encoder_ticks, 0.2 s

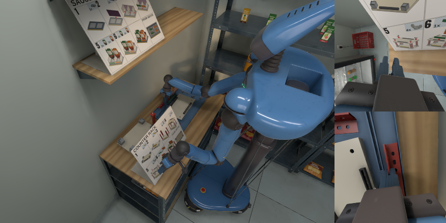R joints -6 41 56 12 -96 -83, 662 -114 857, 0 20 -98, 100 0 0, 2. L joints 49 -6 143 2 -108 -66, 317 476 976, 34 35 -87, -23 -87 -44, 13. Torso joints 661. Base. Camera 52 889 1984, 35 -59 -73, -85 -52 2
1985,2510,2690,2182,959,1104,2,2604,1985,3677,2069,815,1299,13,661,0,0,2048

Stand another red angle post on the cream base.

1973,2506,2748,2151,909,1095,0,2613,2045,3674,2113,845,1358,38,661,0,0,2048
